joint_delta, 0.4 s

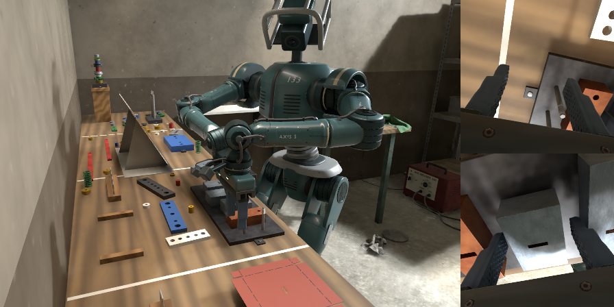R joints 78 0 -91 71 -87 84 93, 419 89 888, -22 10 -97, -39 -92 0, 70. L joints 83 37 -85 78 84 -89 18, 548 222 938, 0 0 -100, -39 -92 0, 62. Torso joints 408. Base. Camera 1096 765 1344, -66 -69 -30, -72 69 1

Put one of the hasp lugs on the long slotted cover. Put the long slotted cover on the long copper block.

R532503520517523533497500 L507501508480503489545500 B500500500
